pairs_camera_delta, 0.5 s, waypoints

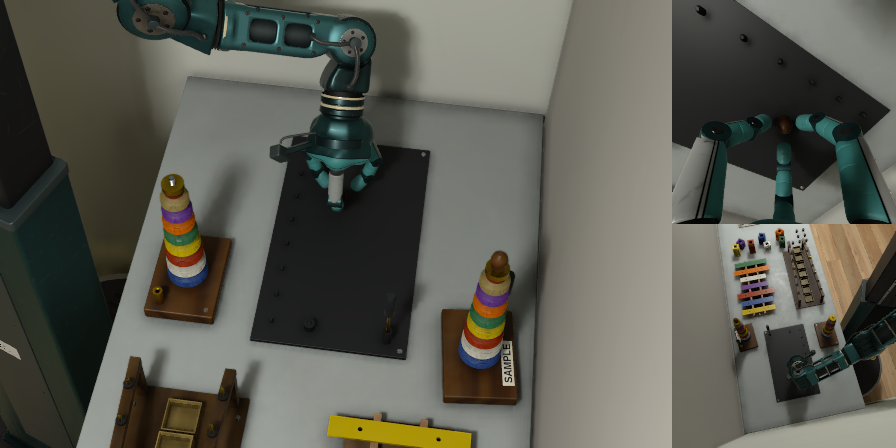R 6 -53 1641, -1 59 81, 13 -80 59, 35, tips 0 -26 152, 22 13 153, -23 13 152. Base. Camera 1332, 1 -59 -81

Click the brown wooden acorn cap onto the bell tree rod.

position x=+0 y=+6 z=+8 grip=-17 thumb thumb_x=+0 thumb_y=+8 thumb_z=+0 index index_x=-9 index_y=-5 index_z=+0 middle middle_x=+7 middle_y=-5 middle_z=+0 | base forward=+0 left=+0 turn_left=+0.0
